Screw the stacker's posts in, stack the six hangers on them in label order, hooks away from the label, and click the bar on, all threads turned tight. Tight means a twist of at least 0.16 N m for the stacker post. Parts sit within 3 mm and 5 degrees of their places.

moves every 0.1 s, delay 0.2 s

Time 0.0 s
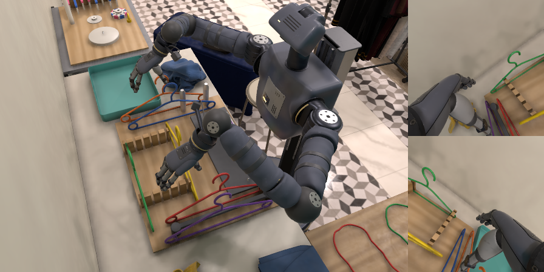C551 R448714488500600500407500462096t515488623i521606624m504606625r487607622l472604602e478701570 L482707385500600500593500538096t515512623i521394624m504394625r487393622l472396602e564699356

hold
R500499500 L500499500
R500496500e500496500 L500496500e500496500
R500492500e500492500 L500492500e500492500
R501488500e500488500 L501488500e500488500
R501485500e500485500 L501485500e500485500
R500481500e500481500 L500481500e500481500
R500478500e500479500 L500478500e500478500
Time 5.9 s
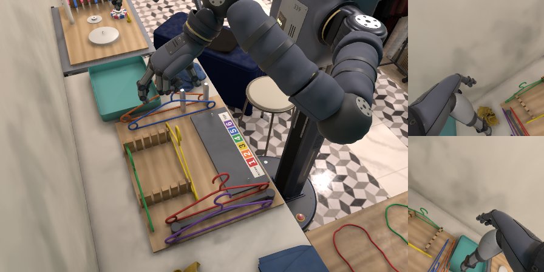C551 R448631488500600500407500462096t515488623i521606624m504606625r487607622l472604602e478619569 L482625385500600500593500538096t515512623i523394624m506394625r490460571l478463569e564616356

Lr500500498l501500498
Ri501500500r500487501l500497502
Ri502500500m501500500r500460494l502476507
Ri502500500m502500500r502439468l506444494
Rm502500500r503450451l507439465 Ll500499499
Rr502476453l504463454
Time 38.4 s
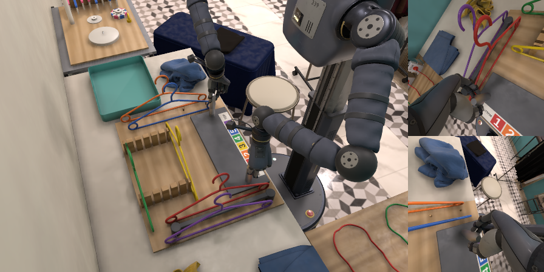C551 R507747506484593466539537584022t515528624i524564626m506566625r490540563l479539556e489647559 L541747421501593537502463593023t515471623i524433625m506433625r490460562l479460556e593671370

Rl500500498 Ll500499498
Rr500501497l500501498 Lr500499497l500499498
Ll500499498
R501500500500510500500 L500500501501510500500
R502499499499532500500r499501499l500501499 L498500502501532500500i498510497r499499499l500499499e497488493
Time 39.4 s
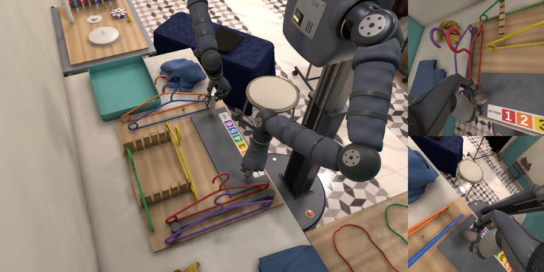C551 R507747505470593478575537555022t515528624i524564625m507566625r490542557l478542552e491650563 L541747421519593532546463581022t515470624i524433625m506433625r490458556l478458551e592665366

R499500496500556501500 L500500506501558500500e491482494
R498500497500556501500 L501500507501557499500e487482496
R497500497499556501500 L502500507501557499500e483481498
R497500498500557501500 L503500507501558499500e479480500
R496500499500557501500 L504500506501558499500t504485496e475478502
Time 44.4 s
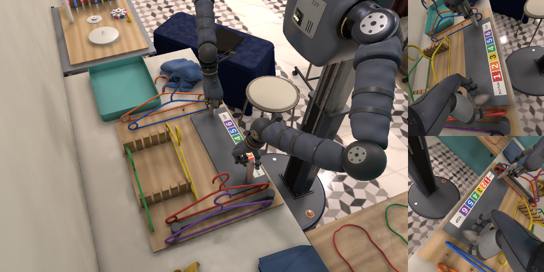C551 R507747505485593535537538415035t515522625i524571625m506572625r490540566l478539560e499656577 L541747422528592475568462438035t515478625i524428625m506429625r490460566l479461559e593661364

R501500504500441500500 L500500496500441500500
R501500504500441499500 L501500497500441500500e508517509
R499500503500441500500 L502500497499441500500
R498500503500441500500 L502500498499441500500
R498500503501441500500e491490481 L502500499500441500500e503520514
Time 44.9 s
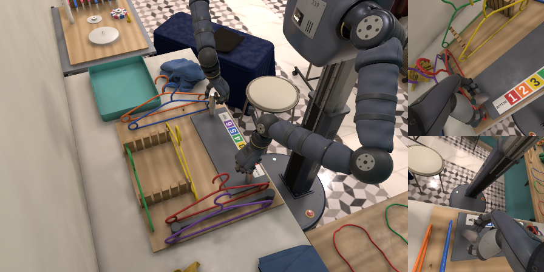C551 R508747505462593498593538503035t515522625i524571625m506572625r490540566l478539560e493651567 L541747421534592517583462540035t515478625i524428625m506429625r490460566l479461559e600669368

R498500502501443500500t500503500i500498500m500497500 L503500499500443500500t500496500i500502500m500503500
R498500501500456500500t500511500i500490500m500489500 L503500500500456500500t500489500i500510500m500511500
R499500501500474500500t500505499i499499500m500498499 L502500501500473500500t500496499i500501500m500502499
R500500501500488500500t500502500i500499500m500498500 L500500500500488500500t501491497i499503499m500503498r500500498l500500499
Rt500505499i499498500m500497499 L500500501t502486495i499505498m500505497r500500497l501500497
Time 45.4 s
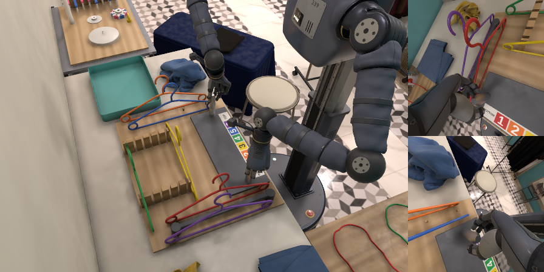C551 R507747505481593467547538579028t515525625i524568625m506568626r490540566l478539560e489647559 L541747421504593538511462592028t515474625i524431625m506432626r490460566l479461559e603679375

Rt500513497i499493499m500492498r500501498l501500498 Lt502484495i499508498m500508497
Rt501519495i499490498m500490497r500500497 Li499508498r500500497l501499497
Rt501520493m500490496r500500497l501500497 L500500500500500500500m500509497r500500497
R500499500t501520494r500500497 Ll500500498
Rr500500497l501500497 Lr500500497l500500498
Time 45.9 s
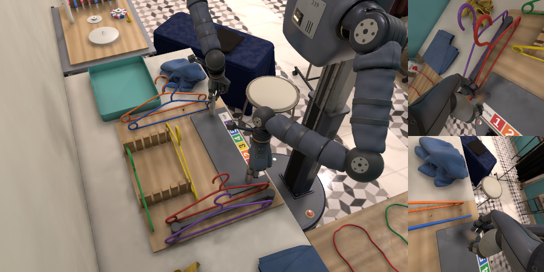C551 R507748505484593466539538584023t516528625i523565625m506566625r490541564l479539558e489646558 L541747421500593538502462593023t515471623i524433625m506433625r490460563l479460556e603681376

R500499501m499489496r500500497
Rr500500497l500500498 Lr500499497l500499498
Rr500501497l500500498
hold
Rr500501498l500501498 Lr499499498l500499498
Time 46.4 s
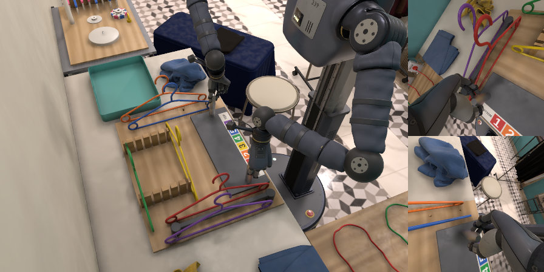C551 R507748505484593466539537584022t516528624i524564625m506566625r490540560l479539555e489646558 L541747421500593537501463593023t515471623i524433625m506433625r490460559l479460553e603681376

R501499501500509500500 L499500501500509500500
R502499500500530500500 L498499501500530500500e496487489
R503499499499548500500r499501499l500501499 L497499502501548500500t501485496r500498499
R503499498499555501500e507508516 L496500503501555500500
R502499498499556501500 L497500504501556500500
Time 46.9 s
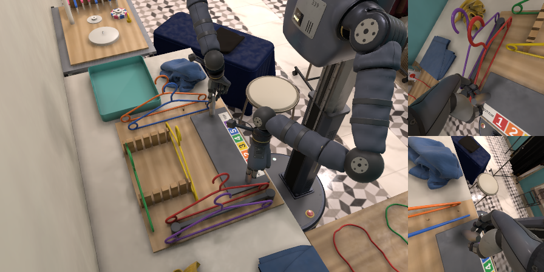C551 R507747505478593470554537576022t515528624i524564625m505566626r490541557l479540552e489647559 L541747421508593536519463591022t515471623i524433625m506433625r490458556l478458551e602679374

R501499497499557500500r500501499l500501499 L498500504501557500500
R500499497499557500500e508506519 L498500505501557500500e493482488
R500499498500557501500 L499500506501557500500e490482490
R499499498500556501500 L500500506501556500500e488483492
R498499498500556501500 L501500506501556500500
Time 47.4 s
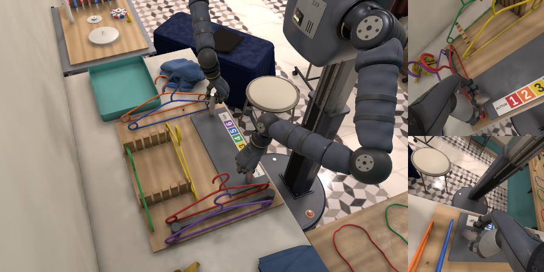C551 R507747505463593503593537493022t515528624i524564625m505566626r490542556l478542551e493652568 L541747421536593512587462531022t514471624i524433625m506433625r490457556l478458551e599668367

R498499499500556501500 L502499506500557500500
R497499499500557502500 L503499506500557499500
R497500500500557502500 L504500506500556499500
R497500501500556501500 L505500505501556499500e477486500
R497499502501556501500 L505499504501557499500e476486502
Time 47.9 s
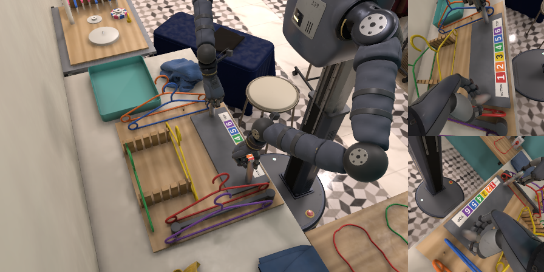C551 R507747505481593532550537422022t515529624i524564625m505566626r490543556l478542551e499656577 L541747421531593478577462449022t514471624i524434625m506434625r490457556l478458551e592660364

R496499502501557501500 L506499503500557499500e476489504
R497500503501557501500 L506500502500557499500e477491505
R498499504501557500500 L506500501500557499500e478492506
R498499504501557500500t502518494i498491497m500488495 L506500500499557499500t503484496m500507498e479493507
R499500504501556500500 L506500499499557499500e479492507
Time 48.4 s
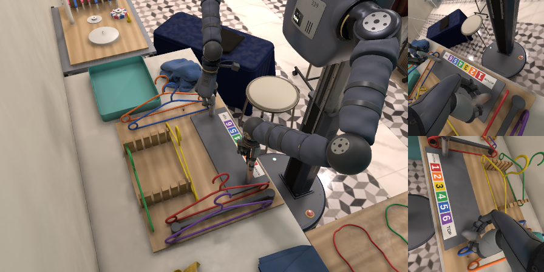C551 R507747505521593531449537422021t516529624i524565625m506566626r490543556l478542551e507663584 L541748422493593463486462408022t514471624i523434625m506434625r490457556l478458551e580654365

R499500504501556500500 L505499498499557499500
R500499505501557499500 L504500498499556499500
R501499505501557499500e510517493 L504500497499556500500
R502499504500556500500e509517491 L503500497499557500500
R502499504500550500500t500511497i499495499m500493498e509516491 L501500497499550500500t500490497i500504499m500504498
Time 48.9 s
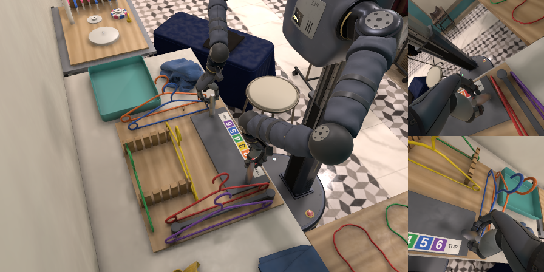C551 R507748505537593498407537504022t517529624i524565625m506566625r490543556l478542551e514673584 L541748422465593487414462466022t515472624i523434625m506435625r490457556l478458551e570650369

R502499503500533499500t500502500i500499500m500499500 L501500498499533499500t500498500i500501500m500501500
R501499501500517499500t500499500i500501500m500502500 L501500499500517500500t500501500i500499500m500499500
Rt500498500i500503500m500503500 L501500499500506500500t500502500i500497500m500497500
Rt500497500i500504500m500505500 Lt499503500i500496500m500495500
Rt500495500i500506500m500505500r500499502l500499501 Lm500495500
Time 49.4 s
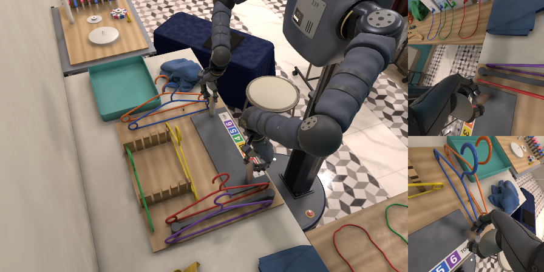C551 R507748506526593474434537565024t516526625i524565625m506566626r490543556l478542551e518679581 L542748422465593513413462532024t516473625i524433625m506435625r490457556l478458551e565646371

Rt499496500i500504500r500497503 Lt500502499i499500500m500497500
R500500500r500498506l501498505 Li500501500
Rt499500500l501499503 Lt500502500i500501500m500499500r500502504l500502504
Rm501500500r500500503l501499506 Li500499500l500501503
R501501500r500500502 Lr500502507l501502506
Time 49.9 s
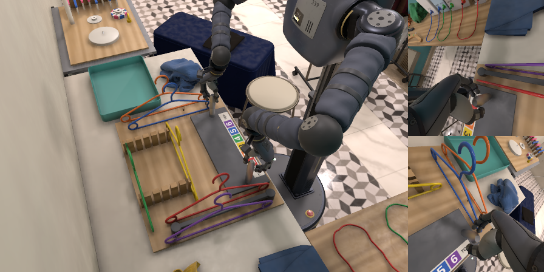C551 R507747506527593473434538565035t516521625i524571625m506572625r490540559l478541553e518679581 L542748422465593514413462533032t516477624i523430625m506429625r490457556l478458551e565646371

Rr500500502l500499504 Li500498500r500500504l501501503
Rr500500502l500500502 Li500499501r500500502l500500502
Rr500500502 Lr500500502l500500502
Rr500500502
R499500499500491500500 L500499501500491500500r500500502
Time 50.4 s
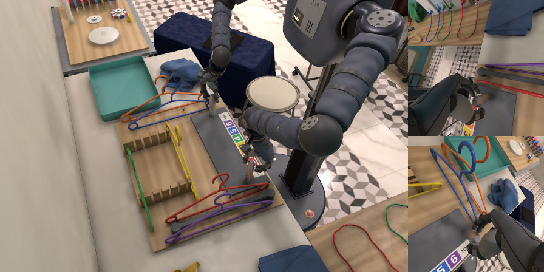C551 R507748506527593473434538565035t515522625i524572625m507572625r490540564l478539559e518679581 L542748422465593514413462533035t515478624i523428625m506428625r490459562l478460556e565646371

R499500499500479500500 L500499502500479500500r500500502l500500502
R498499498500463500500 L500500502500463500500
R499499497500450500500e487481507 L500500503500450500500r500501501l501500501e513509495
R499500496500443500500 L500500504500443500500
R500500497500441500500 L499500504500441500500
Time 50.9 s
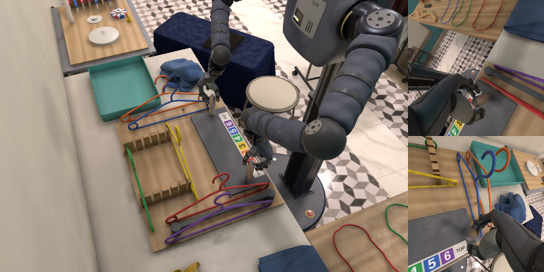C551 R507748505535593486414538535035t515522625i524572625m507572625r490540566l478539560e517677582 L542747422462593499407462497035t515478624i523429626m506428625r490459566l478461560e567648370

R501500497500441500500 L498500503500441500500e519508493
R502499497500441500500 L498500502500442500500
R502499497500442500500e485481499 L497500501500442500500
R503500498500442500500 L497500501500441500500
R503500499500441500500 L497499501500441501500
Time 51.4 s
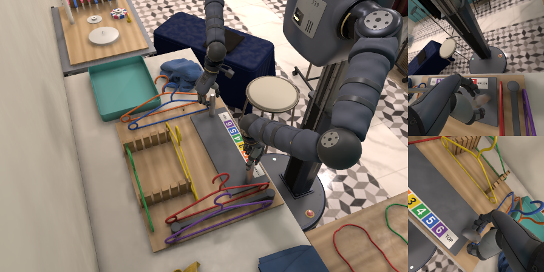C551 R507748505529593524429538441035t515522625i524572625m507572625r490540566l478539560e510667584 L541748422484593466458462417035t515478624i523429626m506428625r490460566l479461560e576653367

R503500499500441500500 L497500500500441501500
R504500500499441500500e483484487 L497500499500441500500e521509497
R504500501499441500500 L498500498500441500500
R503499501500441500500 L498500498500441500500
R503499502500441500500 L499500497500441500500
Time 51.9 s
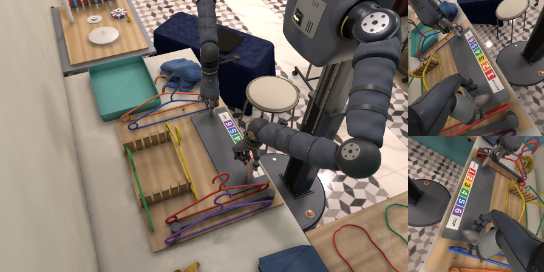C551 R507748505497593538508538408035t515522625i524572625m507572625r490540566l478539560e502658580 L541748422519593467545462419035t515478624i523429626m506428625r490460566l479461560e588658364

R502500503500441500500 L499500497500441500500
R502500503500441500500 L499500497500441500500e513514505
R501500504501441500500 L500500497500441500500
R500500504501441500500e489491479 L501500497500441500500
R499500504500441499500e490490479 L502500497500441500500
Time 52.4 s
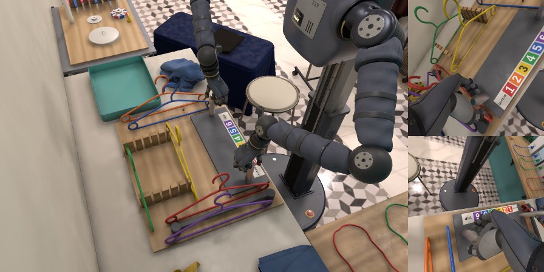C551 R507748505465593514585538463035t515522625i524572625m507572625r490540566l478539560e495653571 L541748422538592501592462502035t515478624i523429626m506428625r490460566l479461560e598666366

R499500503500441499500e491490481 L502500498499442500500
R498500503500441500500 L503500499499442500500
R498500502500443500500t500504500i500497500m500497500 L503500499500442500500t500497500i500503500m500502501
R498500502500456500500t500507500i500489500m500489500 L503500500500456500500t500489500i500506500m500510501e501515512
R499500501501474500500 L502501500500474500500i500506500m500511500
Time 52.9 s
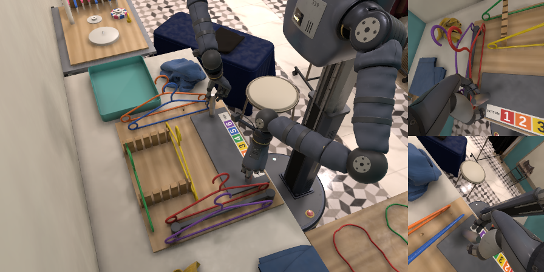C551 R507748506474593473566538565034t515522625i524572625m507572625r490540566l478539560e490648561 L541747421513593535534462586035t515478624i523429626m506429625r490460566l479461560e602675372

R499500500501488500500t500501500i500494500m500494500 L500500500500488500500t500499499i500502499m500500499
R500500499500496500500t499506498i499500499m500498498 Lt501495498i500503499m500500498r500500499l500500499
Rt499513496i499497498m499495497r500500498l501500498 Lt501488496i499506498m500504497r500500497l500500497
Rt500520494i498493497m499492496r500500497 Lt501490497
Rt500520494i499491497m499489496l501500497 Lt501490497i499508498m500507498r500500497l501500497
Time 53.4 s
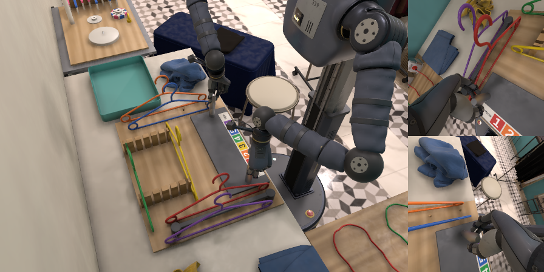C551 R507748506485593466539537584024t516526625i524564625m507565626r490540566l478539560e488646557 L541747421500593538502462593024t515472624i524432625m506433625r490460565l479461559e602680376

Rr500500497 L500500500500500500500r500500497l501499498
R501500500500509500500t500518495i499492498r500500497l500500498 L500500501500508500500t501490498l501499498
R502500499499530501500r500500497l500500498 L498500501500530500500m500506498r500500497l500500498
R503500498499548501500t501519495r500500497l500500498e505508513 L497500502501548500500t501488497i499508498l500500498
R503500497499555501500r500501497l500501498 L497500503501556500500r500499497l500500498
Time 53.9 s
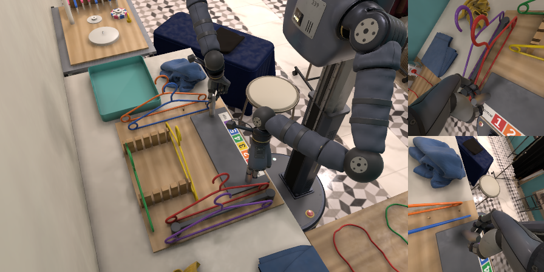C551 R507748506481593468548537580021t515527624i524563625m506566626r490540561l479540556e489646558 L541748421504593537510463592023t516471624i524433625m506433625r490460561l479460555e602680375

R502500496499556500500 L497500504501557500500t501489497i499507498l500499498e495479485
R501500496499557500500r500501498l500501498 L498500504500557500500t501487496i499508498m500507498e493479487
R500500497499557501500 L499500505500556500500t502485496i498509498m500508498r499499499l500499499e493481489
R499500497500556501500t501517495i499493498r500501498l500501498 L499500506501556500500t502484495m500508497l500499499e492483491
R498500497500556501500 L500500506501557500500r500499499e489483492
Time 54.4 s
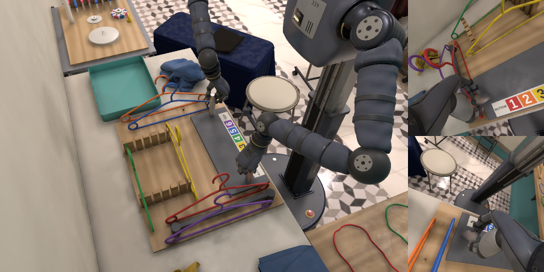C551 R508748505463593500593537502021t515528624i524563625m506566626r490541558l478541553e492651565 L541748421534593515584463540022t515471624i524434625m505433625r490459557l479459552e600670368

R498500498500556501500t501518494m500488495r499501499 L501500506501557499500r500499499
R497500498500556501500t501517495m500489496r499502499 L502500506501557499500
R496500499500557501500t500515496i498494498m500490496 L503500506501556499500
R496500500500557501500 L504500505500556500500
R496500501501557501500t500514496 L504500504500557499500
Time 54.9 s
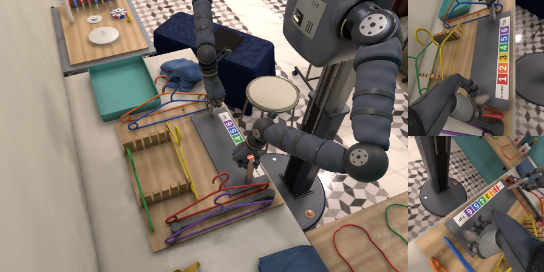C551 R507748505481593532550537422022t515528624i524563625m506566626r490542556l478542551e497655575 L541748421531593479577462448022t515471624i523434625m505434625r490458556l478458551e593661364

R496500502501557501500t500513497i499495499e513511512 L505500504500557499500e475486502
R496500503501556500500t501514496i499493498 L505500503500557499500
R497500503501556500500t501516496m500489496 L505500502500557499500
R497500504501557500500t501518494i499491497m500488495 L505499501500557499500
R498500505501557500500t500517495i499493498 L505499500499556499500
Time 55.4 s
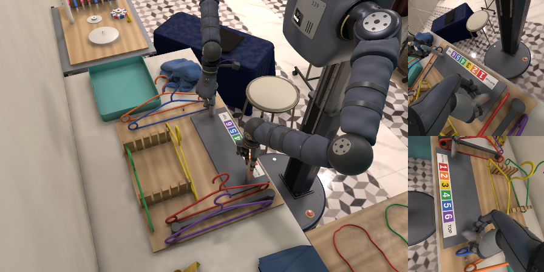C551 R507748504518593533458537417022t515528624i524563625m506566626r490543556l478542551e505661583 L541748422497593462495462408022t515472624i523434625m505434625r490458556l478458551e582655365

R499500505501557500500t500513496i499494498m499490496e511516499 L505500499499556499500e478492508
R500500505501557500500t500515496i498493498m499489496e509516496 L504500499499557499500m501506498r500499499e478491508
R501500505501557499500t500517495m499488495e510517494 L504499498499557499500e480491508
R502500505501556499500t501518495i498492498e511519493 L503499497499557500500t500484496m501504499e482491508
R502500505500556499500e512520491 L502500497499557500500t500483495m500505499
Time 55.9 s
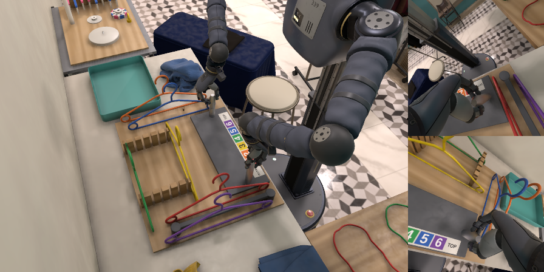C551 R506748505537593501407537495022t516528624i524563625m506566626r490543556l478542551e512670584 L541748422466593483418462457022t516472624i523434625m506435625r490458556l478458551e572650368

R503500504500550499500t500511497i499495498m500493497e511518492 L501500497499550500500t500489497i500505499m500503499
R503500503500533499500t500502500i500499500m500499500e507511494 L501500498499533500500t500498500i500501500m500501500
R502500502501517499500t500499500i500502500m500501500 L501500500500516500500t500501500i500499500m500499500
Rt500498500i500503500m500503500 L501500500500506500500t500502500i499497500m500497500
Rt500497499i500504500m500505500 Lt500503500i500496500m500495500
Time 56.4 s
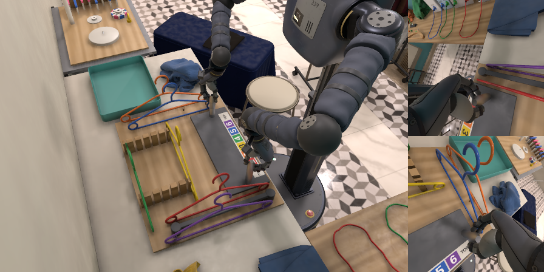C551 R506748506527593474433537564023t516526625i524563625m506565625r490543556l478542551e518679581 L542748422465593513413463531024t517473624i524434626m506435625r490457556l478458551e564646371

Rt500496499i500506500m500506500r500499501l500499501 Li500496500m500495500
Ri500506500m500504500r500499502l500500503 Lt500502499m500497500
Rt500498500i499504500r500498506l500499504 Lr500501501l500500501
Rr500499504l501497504 Lt499501500i500499500m500499500r500502504l501502503
R500499498r501497504l501498505 Lr500503505l501502505
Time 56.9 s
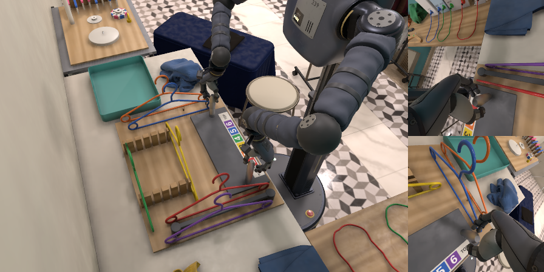C551 R507748506527593474435537566035t516521624i524571625m506572625r490542557l478541553e518679580 L542748422465593514413463533032t517477624i523429625m506429625r490457556l478458551e564646371

Rt499501500r500498503 Lt499501501r500501506l500501503
Rr500499503 Ll500500502
Rl501500502 Lr500500502l500500502
Rr500500502 Lr500500502
Rr500501502 L500500500500499500500r500500502l500500502
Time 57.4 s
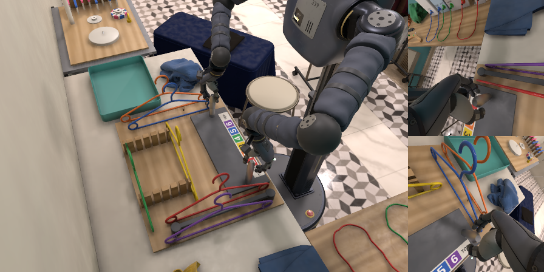C551 R507748505527593474435538566035t515522624i523572625m506572625r490539564l479539559e518679580 L542748422465593514413463533035t516478625i523428625m506429625r490460563l478460556e564646371

R500500499500491500500 L500500501500490500500r500500502l500500502
R499500499499479500500r500501501 L500499502500479500500r500500502
R499500498499463500500 L500499502500463500500
R499500498500450500500e488481508 L500500503500450500500
R499500497500443500500 L500500504500443500500l501501501
R500500497500441500500 L499500503500442500500e517508493
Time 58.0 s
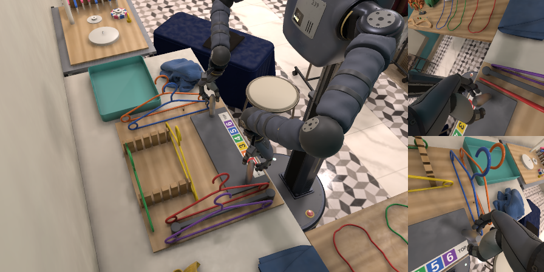C551 R507748505534592482418538543035t515522624i523572625m506572625r490540566l479539560e516677582 L542748422463593502407462506035t516478625i523428625m506429625r490460566l478460559e566648370

R502500497500441500500 L498500502500442500500
R502500497500442500500 L497500502500441500500
R502500497500442500500e486482499 L498500502500441500500
R502499498500441500500 L497500501500441501500
R503499499499441500500 L497500500500442501500
